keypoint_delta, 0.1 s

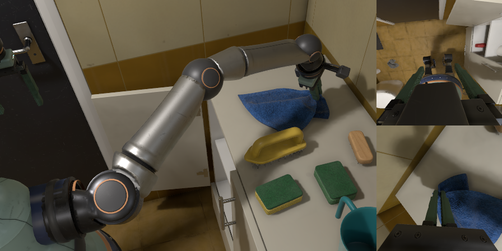R 282 806 807, 28 92 26, -54 37 -75, 7. L -459 602 642, 0 100 0, 98 0 21, 80. Camera 1686, -8 74 66, 99 11 0

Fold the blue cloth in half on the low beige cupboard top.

R500500500497502497502498504 L500500500
